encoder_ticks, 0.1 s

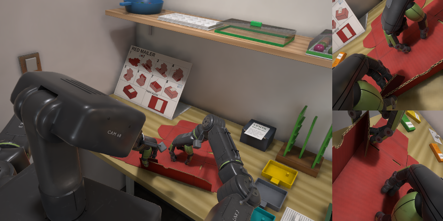R joints 71 10 -57 50 87 -76 -56, 594 -17 18, 2 0 -100, 8 100 0, 36, tips 15 21 124, 24 70 126, 6 74 126, -10 40 66, -21 39 59. L joints 97 32 -104 115 50 -77 92, 490 75 54, 6 1 -100, -100 -1 -6, 18, tips 14 -32 123, 23 -71 125, 6 -59 124, -10 -40 60, -21 -39 54. Torso joints 412. Base. Camera -199 -249 715, 81 31 -50, 39 -92 6
2861,2165,1394,2612,3033,1181,1413,36,15,21,124,24,70,126,6,74,126,-10,40,66,-21,39,59,3152,2409,870,3358,2618,1170,3094,18,14,-32,123,23,-71,125,6,-59,124,-10,-40,60,-21,-39,54,412,0,0,2048

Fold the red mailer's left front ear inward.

2853,2157,1381,2595,3019,1185,1409,44,15,22,124,26,87,127,5,73,127,-10,40,66,-21,39,60,3151,2409,870,3354,2620,1172,3092,2,16,-36,123,23,-70,125,6,-56,123,-10,-40,58,-20,-39,53,412,0,0,2048
